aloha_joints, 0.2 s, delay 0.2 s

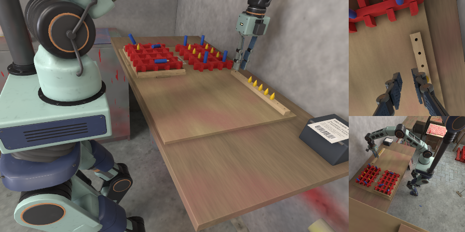R joints -18 50 -8 65 6 66 -80, 639 144 953, 0 -1 -100, 100 1 0, 24. Torso joints 363. Base. Camera 64 -506 1273, 35 73 -59, 93 -36 10
[-0.313, 0.864, -0.141, 1.137, 0.104, 1.154, -1.399, 0.17, 0.363, 0.000, 0.000, 0.000]

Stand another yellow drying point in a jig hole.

[-0.237, 0.967, -0.136, 0.955, 0.103, 1.226, -1.451, 0.17, 0.363, 0.000, 0.000, 0.000]
